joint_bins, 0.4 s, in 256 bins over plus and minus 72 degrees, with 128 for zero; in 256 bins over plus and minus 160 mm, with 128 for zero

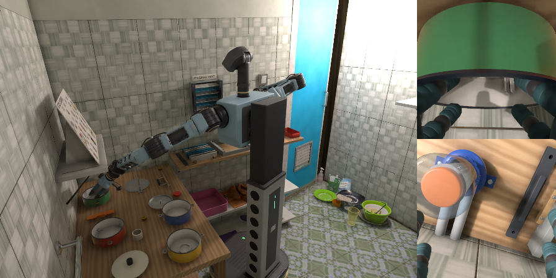R joints 45 116 -60 117 -79 71 94, 302 -500 227, 0 0 -100, 0 100 0, 112, tips 19 -66 131, 19 66 131, -19 66 131, -19 -66 131. L joints 50 59 -77 47 45 -25 -29, 568 650 54, 54 45 -71, -64 77 0, 49, tips 18 33 131, 19 -32 131, -19 -33 131, -19 34 131. Torso joints 755. Base. Camera -751 1024 817, 67 -64 -37, -70 -71 -5

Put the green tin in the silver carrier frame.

128 128 128 128 128 128 128 255 128 128 128 128 128 128 128 128 128 128 128 128 125 137 129 145 125 122 135 119 128 128 128 128 127 128 128 128 128 128 128 128 128 128 128 128
